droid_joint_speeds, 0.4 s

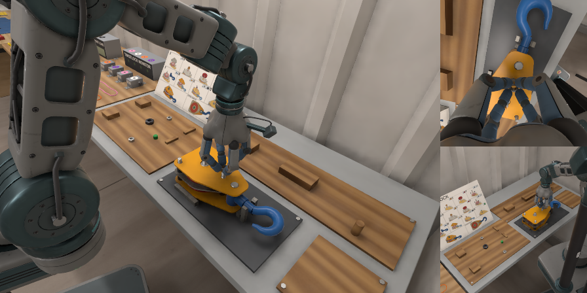R joints 55 -71 14 111 0 56 -155, 496 -39 117, 0 0 -100, -99 16 0, 15, tips 0 -16 157, 17 0 157, 0 17 157, -17 0 157. Torso joints 580. Base. Camera 252 -461 540, 38 70 -60, 90 -44 5

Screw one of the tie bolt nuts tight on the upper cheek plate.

[0.00, 0.00, 0.04, 0.02, 0.00, -0.06, 0.00, 1.00, 0.000, 0.000, 0.000, 0.000, 0.000, 0.000, 0.000, 0.000, 0.000, 0.000, 0.000, 0.000, 0.000, 0.000, 0.000, 0.000]
